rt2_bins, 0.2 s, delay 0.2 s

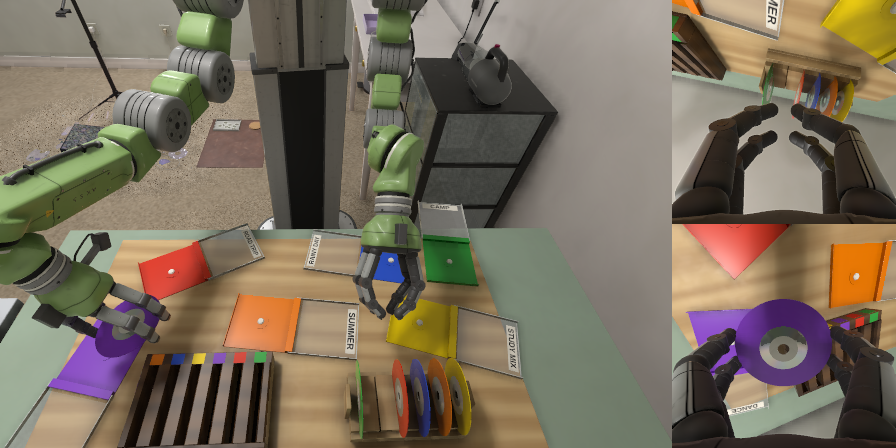R 590 -392 114, 3 26 -96, 36 90 25, 103, tips 19 -60 147, 18 59 147, -18 59 147, -18 -60 147. L 668 24 159, 75 -21 -62, 13 98 -17, 13, tips 18 15 146, 18 -14 146, -18 -15 146, -18 14 146. Base. Camera 912 -130 662, -64 17 -75, 21 98 4

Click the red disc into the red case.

0 126 109 106 111 131 126 77 128 128 128 128 128 128 128 128 128 128 128 128 137 128 121 135 131 125 229 128 128 128 128 128 128 128 128 128 128 128 128 128 128 128
